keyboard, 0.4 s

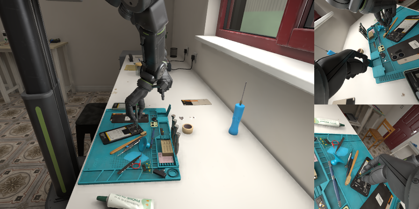R -70 354 580, 8 100 -4, -86 5 -50, 1, tips 11 32 104, 20 47 106, 5 44 104, -8 34 52, -18 34 47. L 26 338 781, -6 100 -1, -38 -1 92, 0, tips 28 -65 79, 24 -89 104, 5 -33 54, -8 -32 49, -18 -31 46. Base. Camera 1180, 1 45 89, 100 -2 0

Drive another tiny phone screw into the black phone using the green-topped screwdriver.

R> d1 r1 e28 x1
